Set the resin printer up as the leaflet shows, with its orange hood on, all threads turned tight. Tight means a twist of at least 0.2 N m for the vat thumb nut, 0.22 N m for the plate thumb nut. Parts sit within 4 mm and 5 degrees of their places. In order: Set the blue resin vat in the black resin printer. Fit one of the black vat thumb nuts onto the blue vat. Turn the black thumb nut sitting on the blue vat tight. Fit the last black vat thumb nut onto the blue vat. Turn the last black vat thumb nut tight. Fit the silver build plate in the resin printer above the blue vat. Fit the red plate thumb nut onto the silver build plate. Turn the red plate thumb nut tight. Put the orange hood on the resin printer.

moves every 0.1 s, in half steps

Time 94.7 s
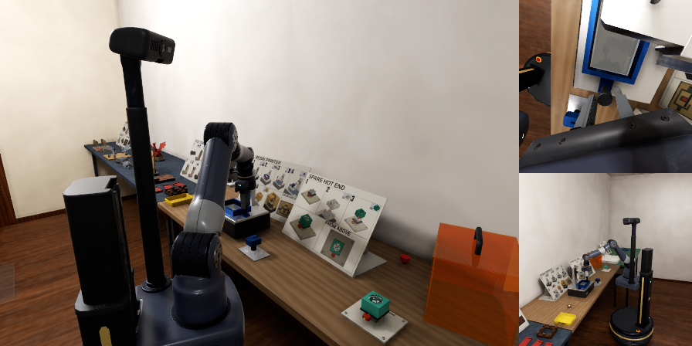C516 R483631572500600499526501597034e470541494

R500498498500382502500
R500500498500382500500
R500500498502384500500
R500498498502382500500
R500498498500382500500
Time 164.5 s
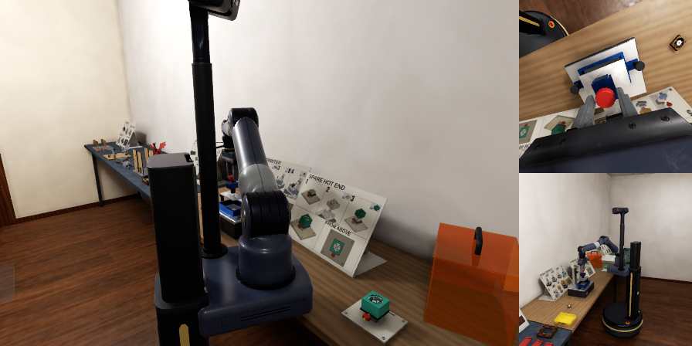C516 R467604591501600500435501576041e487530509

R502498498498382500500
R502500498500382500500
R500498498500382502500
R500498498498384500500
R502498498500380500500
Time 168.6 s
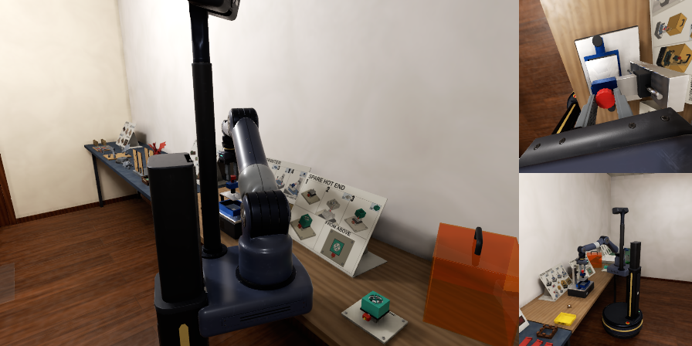C516 R467605591501600500580500560032e487531510

R502498498500544500500
hold
hold
R502498498500500500510
R502498498500500500509
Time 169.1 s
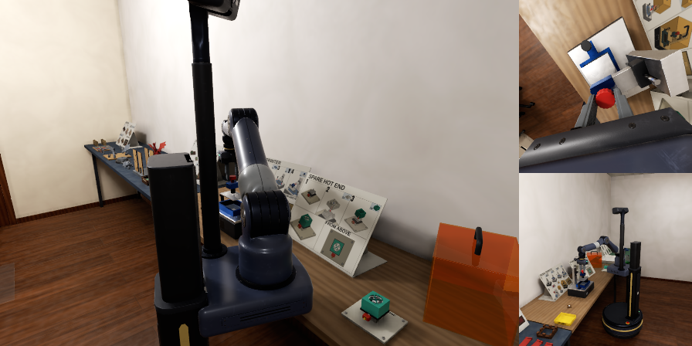C516 R467605591501600500590500544037e488531510

hold
hold
R500500498500492500500
R500498498500454500500
R502498498500412500500
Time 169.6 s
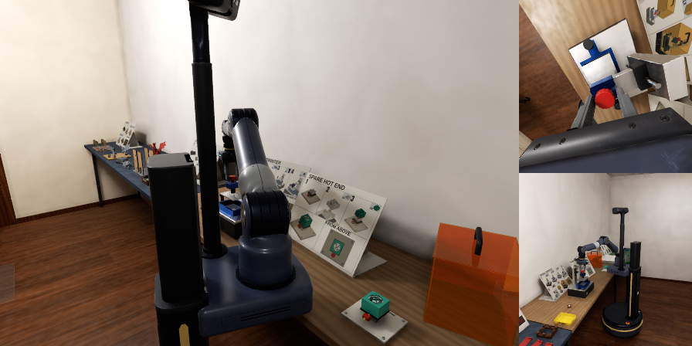C516 R467605591501600500582500557041e487531510

R502498496500394500500
R500498496500392500500
R500498498500390500500
R502500498500392500500
R502500498500390500500
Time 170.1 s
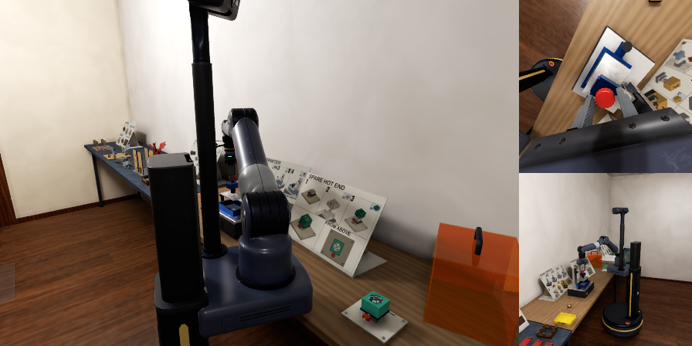C516 R467605591501600500493500600041e487531510

R500498498500392500500
R500498498500390500500
R500498498500390500500
R502498498498390500500
R502498498498390500500
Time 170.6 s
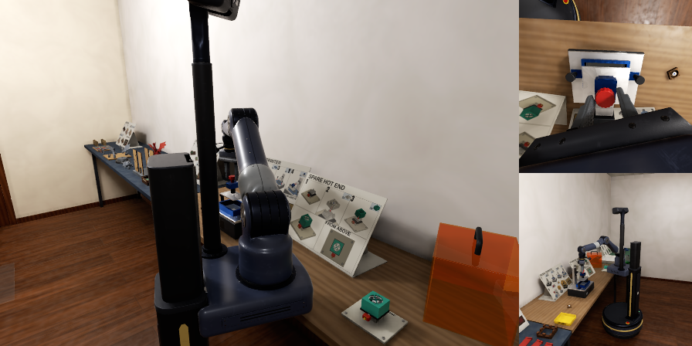C516 R467604591501600500411501545041e487531510

R502500498500390500500
R500498496500390500500
R500498496500392500500
R500498498500392500500
R502498498500392500500
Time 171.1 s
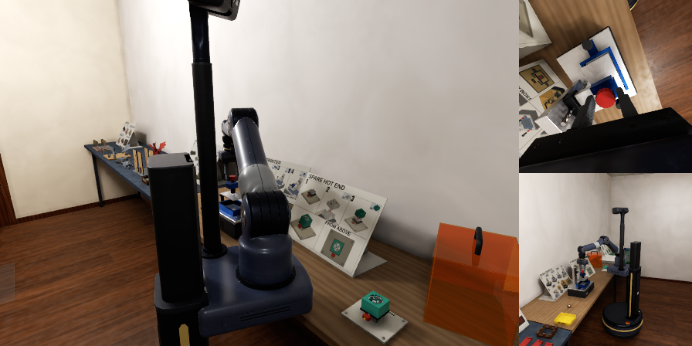C516 R467605591501600500417501445041e487531509

R502500498500392500500
R500500498500390500500
R500498498500388500500
R500498498500392500500
R502498498500392500500
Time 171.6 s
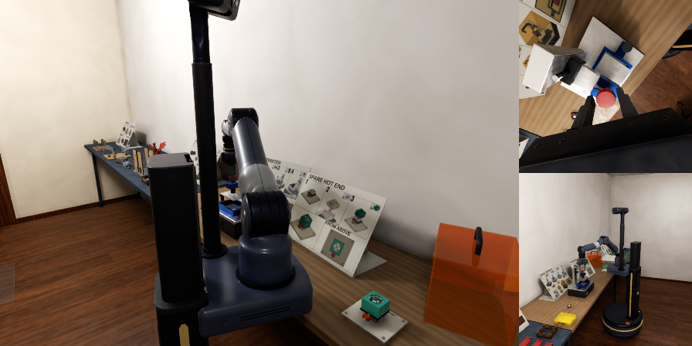C516 R467605591501600500506500400041e487531510

R502498498500390500500
R502498498500390500500
R500500498500390500500
R500500498500392500500
R500498498500390500500
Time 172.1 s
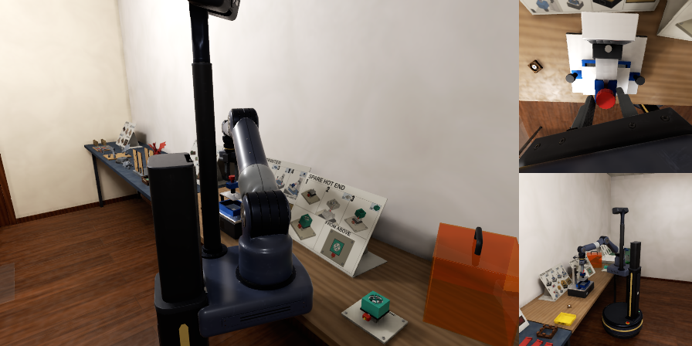C516 R467605591501600500589499454041e488531510

R502498498500398500460
R502498498500436500500
R500498496500478500500
R502498496
hold
hold
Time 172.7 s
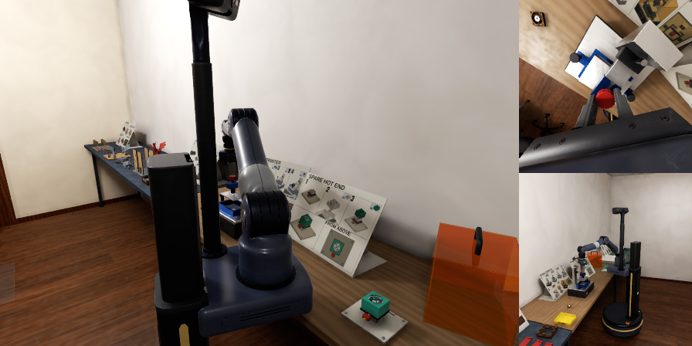C516 R467605591501600500600499502032e487531510

R502498496500550500500
R502498496500598500500
R502498496500616500500
R500498496500616500500
R500498498500616500500
